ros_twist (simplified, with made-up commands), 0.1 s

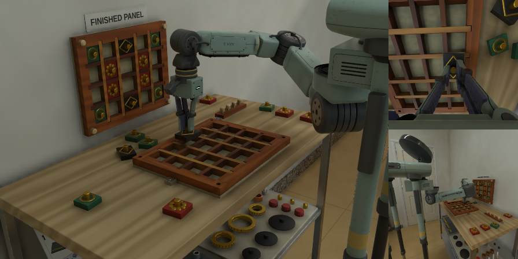R 641 86 89, 0 2 -100, 100 -5 0, 12. Base. Camera -95 995 548, 57 -73 -38, -79 -61 -3

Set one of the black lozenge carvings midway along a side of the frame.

twist: {linear: {x: 0.020, y: -0.035, z: -0.042}, angular: {x: 0.01, y: 0.02, z: 0.05}}
gripper: {position: 0.000}
cmd_vel: {linear: {x: 0.000, y: 0.000}, angular: {z: 0.00}}
